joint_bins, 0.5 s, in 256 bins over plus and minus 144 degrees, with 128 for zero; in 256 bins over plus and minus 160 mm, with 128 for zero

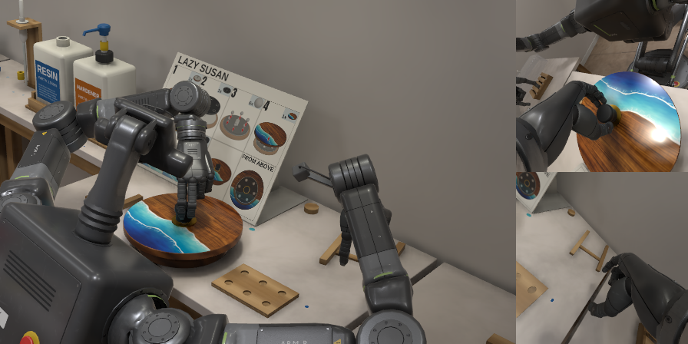R joints 132 55 -75 109 87 -84 37, 571 -207 129, 0 1 -100, 95 32 1, 47, tips 15 4 123, 15 89 124, 6 43 74, -10 40 66, -22 39 60. L joints 127 48 -78 101 137 -93 -61, 463 152 90, 1 0 -100, 55 83 0, 40, tips 16 -20 124, 24 -75 125, 6 -74 125, -10 -43 56, -22 -42 50. Torso joints 49. Camera -443 -940 890, 64 63 -45, 72 -69 7

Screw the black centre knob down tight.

128 128 128 128 128 128 128 126 128 128 128 128 128 128 128 128 128 128 128 128 128 128 128 137 139 122 146 108 147 179 113 128 129 128 128 127 128 128 128 128 128 130 134 128 130 132 129
